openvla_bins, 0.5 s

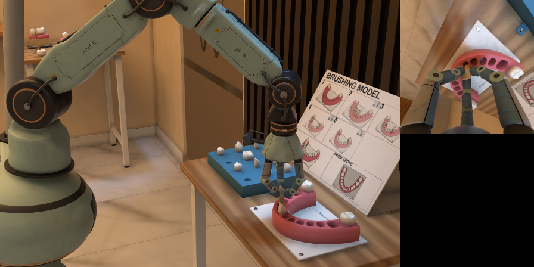R 192 135 1198, 3 93 37, 88 -19 43, 12, tips 0 -14 146, 11 7 146, -13 7 146. Base. Camera 658, -2 -93 -36

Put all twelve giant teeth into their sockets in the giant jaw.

127 132 128 123 126 129 0 128 128 128 128 127 129 129 128 128 128 128 128
